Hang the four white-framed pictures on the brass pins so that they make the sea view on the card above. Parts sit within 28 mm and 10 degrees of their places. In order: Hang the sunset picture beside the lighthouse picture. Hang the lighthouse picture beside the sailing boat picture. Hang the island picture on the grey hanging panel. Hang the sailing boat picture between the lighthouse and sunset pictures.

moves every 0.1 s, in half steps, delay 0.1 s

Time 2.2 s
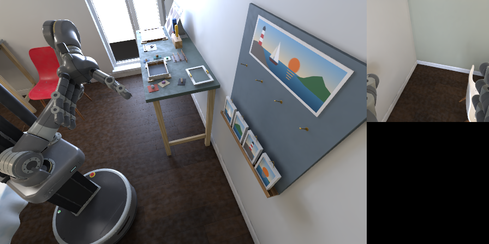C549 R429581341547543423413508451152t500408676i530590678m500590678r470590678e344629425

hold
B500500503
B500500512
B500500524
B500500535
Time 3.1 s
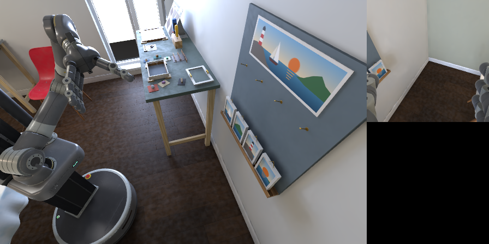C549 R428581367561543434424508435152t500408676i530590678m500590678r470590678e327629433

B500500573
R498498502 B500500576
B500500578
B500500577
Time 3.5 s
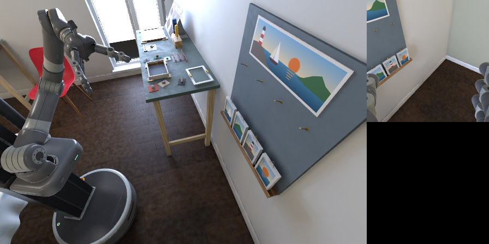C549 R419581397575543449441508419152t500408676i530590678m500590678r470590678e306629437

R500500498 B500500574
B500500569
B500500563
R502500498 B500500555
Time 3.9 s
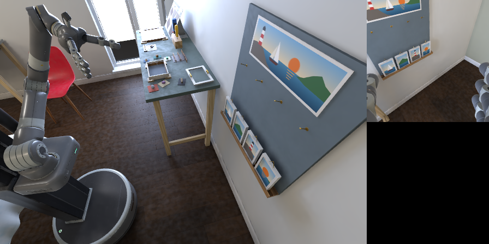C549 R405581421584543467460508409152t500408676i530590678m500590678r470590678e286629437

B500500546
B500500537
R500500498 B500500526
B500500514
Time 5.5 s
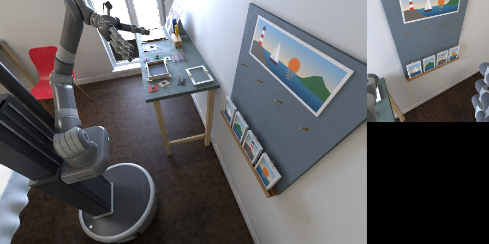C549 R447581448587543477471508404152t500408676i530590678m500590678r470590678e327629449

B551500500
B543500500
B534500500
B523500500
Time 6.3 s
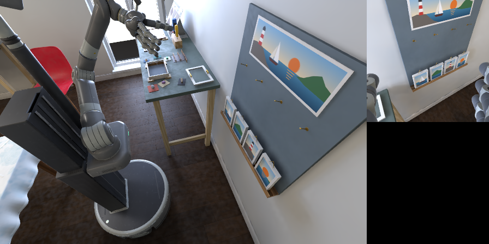C549 R469581454587543477471508404152t500408676i530590678m500590678r470590678e349629455

hold
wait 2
Ri500504499r500504499
Ri500514494r500514494
Ri500522488r500522488
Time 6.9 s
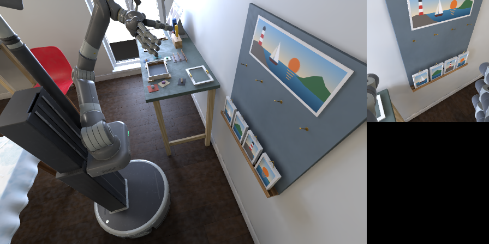C549 R469581454587543477471508404152t500408676i530593677m500590678r470593677e349629455

Ri500520488r500520488
Ri500516489r500516489
Ri500514489r500514489
hold
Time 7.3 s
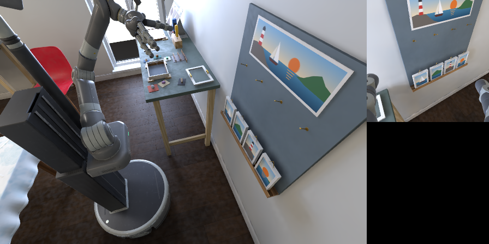C549 R469581454587543477471508404152t500407676i530617664m500590678r470617664e349629455

hold
hold
R500500498
R506500493498502502500
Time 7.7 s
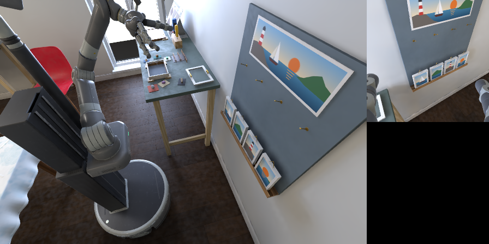C549 R469581454587543477471508404152t500407676i530624658m500590678r470624658e349629455

R512502484
R520502474495504503500
R525504461493506505500e514486501
R531506452490508506500e515480499
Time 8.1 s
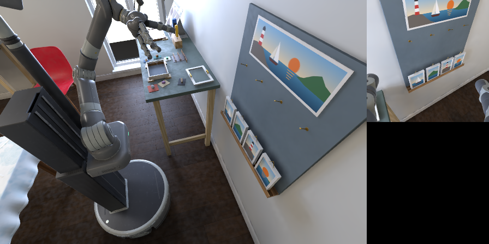C549 R473582449586544473468503405152t500407676i530624657m500590678r470624657e351627456

R537508443488510508500e519474498
R542510434486510509500
R546512424483510513500
R546514416482512514500e535470500
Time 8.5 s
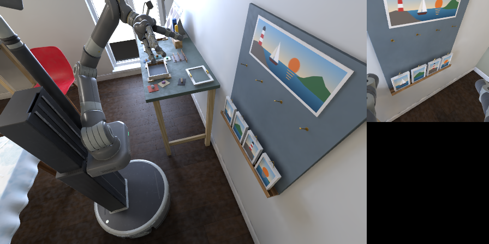C549 R482584434580547462462490408152t500407676i530624657m500590678r470624657e357621456

R547516408480512516500e534462495
R547520400478512518500e536462494
R546524394477512519500e541460491
R543526389476510523500e545460490
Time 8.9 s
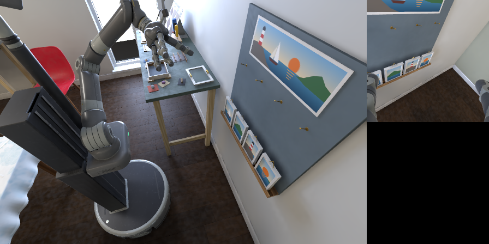C549 R492589412569550447457470415152t500407676i530624657m500590678r470624657e365612454

R540528384473508527500e548458486
R539532382473508529500e549456482
R537536379472506533500e552454479
R533538378472502535500e551454475
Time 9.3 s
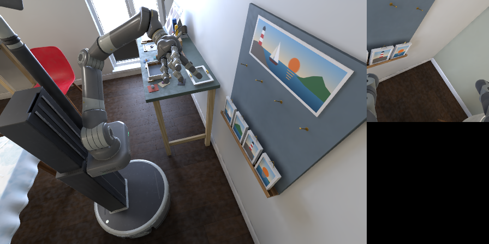C549 R501596386554552433462444426152t500407676i530624657m500590678r470624657e376602450

R529540379473498537500e550454470
R527542381473496539500e551452466
R526546385472492541500e550452462
R523550388474488543500e547452455
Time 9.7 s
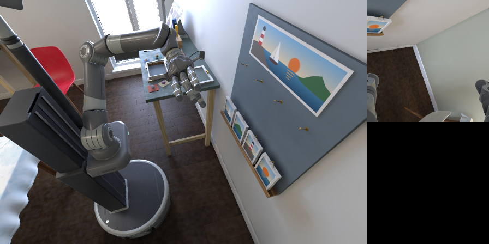C549 R507605359540551424486421440152t500407676i530624657m500590678r470624657e388591442

R521550396477484546500e546454451
R522554402477480546500e543454446
R523556409480476545500e537456443
R520558418482474543500e534456438
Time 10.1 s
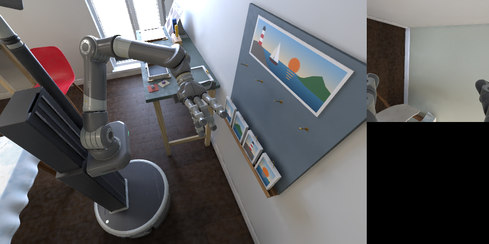C549 R512617337533551420523414455152t500407676i530624657m500590678r470624657e398581430

R523558427484470544500e529458435
R522560437484466544500e526460432
R524560448487462540500e518462428
R525558461487458538500e514464427
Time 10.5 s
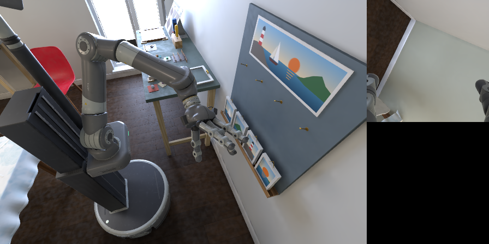C549 R517630323535552423560423475152t500407676i530624657m500590678r470624657e404572415

R527556469488456536500e509466424
R529552480489452532500e503468423
R530546492489448530500e497472423
R534538506488444528500e492474424
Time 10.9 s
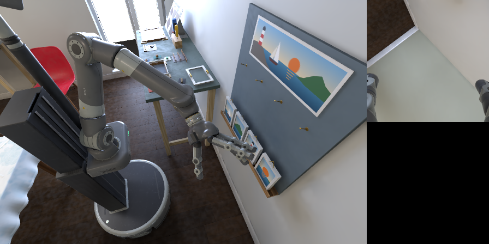C549 R524642319547556432581442508152t500407676i530624657m500590678r470624657e406565399

R537534517485440523500e490478426
R537526529483438519500e486480427
R534518540484438517500e480484432
R530512548484438515500e479488438
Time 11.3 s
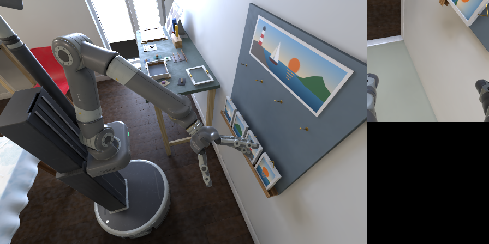C549 R532648325565558450575459551152t500407676i530624657m500590678r470624657e404561384

R525510553483438511500e480490444
R516506557484442509500e478492450
R509504559484446509500e477494456
R503504560484448507500
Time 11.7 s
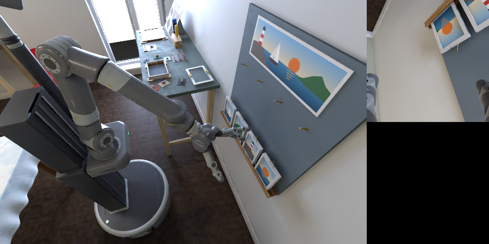C549 R536649338577558474548474584152t500407676i530624657m500590678r470624657e399560374

R496506556487450505500
R490504553487454505500
R487504550487458505500
R483506547488460506500
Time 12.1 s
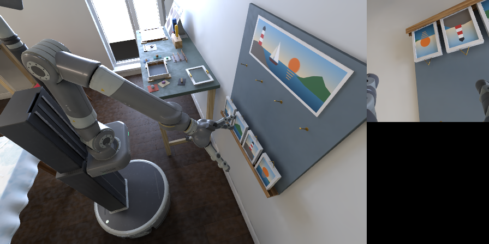C549 R534651351580560495516486598152t500407676i530624657m500590678r470624657e395559366

R481506541489464504500
R481504537491468504500
R480504532491472504500
R482504527491476502500
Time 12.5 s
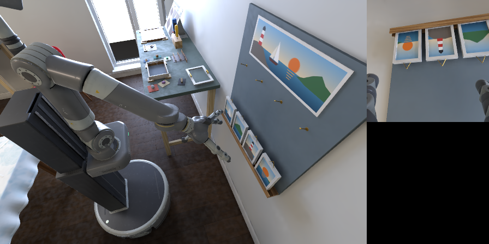C549 R530652359578562510491495599152t500407676i530624657m500590678r470624657e391559362

R483504523493478503500
R486502517495482503500
R489502512496488501500
R492502510498492502500
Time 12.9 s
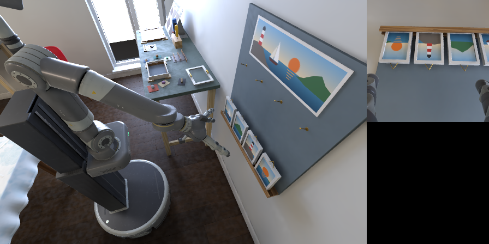C549 R527652364575564517478500598152t500407676i530624657m500590678r470624657e389559359

hold
R500500502500498500500
hold
hold
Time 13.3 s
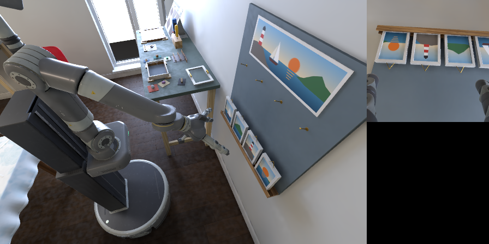C549 R526653364574564519476500597152t500407676i530624657m500590678r470624657e389559359

hold
R514508491t500503500m500497500
R529514480t500512500m500488500
R541516474500500498500e572504592
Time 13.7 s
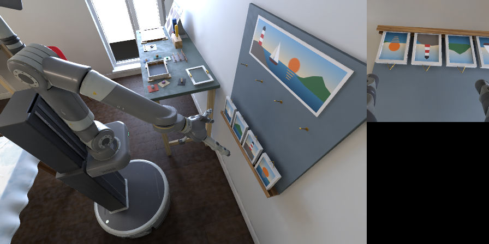C549 R529654362574564519476500597149t500412677i530624657m500585679r470624657e394559365

R543514471t500509500m500494500e580512590
R549520466t500507502i500498502m500488503r500498502e588520573
R558524462501500496500t500500499i500501499m500497500r500501499e599530561
R567528456t500500499
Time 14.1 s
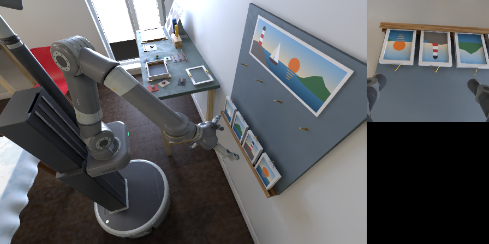C549 R540658355575563519476500597128t500421677i530624658m500573680r470624658e414564383

R573532451499500496500t500500499i500501499m500504499r500501499
R575534449501500494500t500511502i500496503m500482502r500496503
R575532449501500494500t500501499i500501500m500501499r500501500
R573530451t500508501i500498502m500491501r500498502
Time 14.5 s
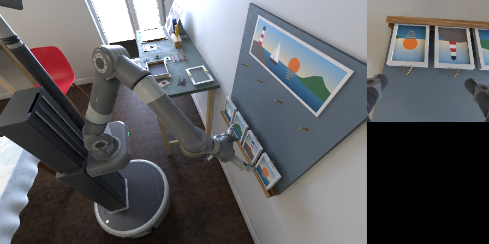C549 R555665346576561520475499597119t500425677i530622659m500567680r470622659e432572386

R563526457501502496500t500496499i500502498m500510498r500502498
R553522463501502494500i500501499r500501499
R541514472
R529510482t500498499
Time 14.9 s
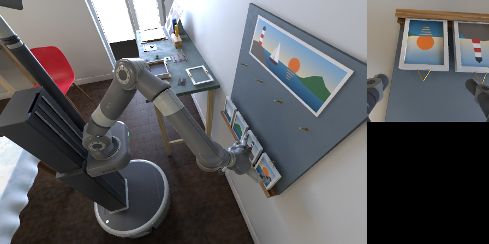C549 R569671336578559520475499597129t500423676i530624657m500575679r470624657e451584381

R514504493
R503500497
hold
hold
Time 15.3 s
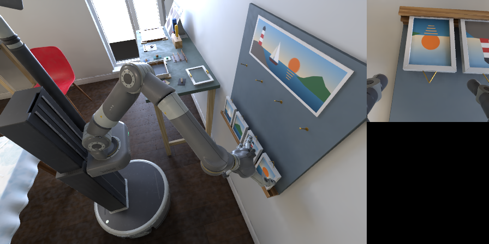C549 R571672335578559520476500597130t500422676i530624657m500576678r470624657e452585380

R519506506
R541512511
R556518515e535536508
R558520515
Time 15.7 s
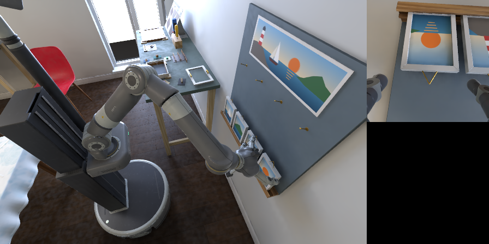C549 R579674337578559520476499597130t500422676i530624657m500576678r470624657e457590381

R546522514
R529522507
R513518499
R503516497
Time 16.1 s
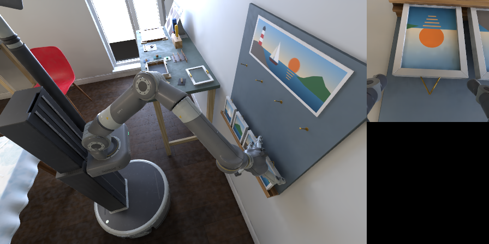C549 R586678339578559520476500597130t500422676i530624657m500576678r470624657e462596381

R498518498
R498522498
R498522498
R498520500m500499500
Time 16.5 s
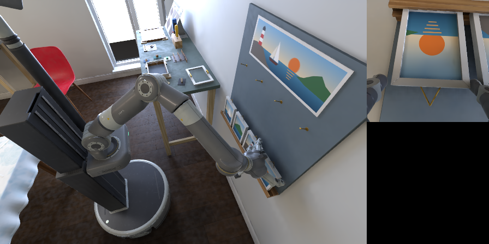C549 R586683338578559520476500597131t500422676i530624657m500577678r470624657e463597381

R498512500
hold
Rm500499500
Rm500498500
Rt500503500m500494500
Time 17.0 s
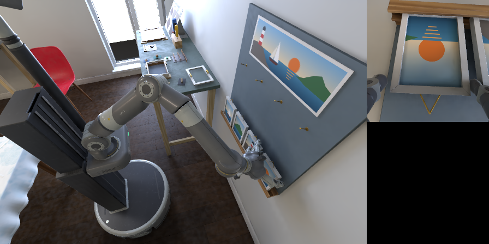C549 R586685338578559520476500597131t500422676i530624657m500576678r470624657e464598380

Rm500483502
Rt500503500m500482502
Rm500482501
Rt500504501m500482501
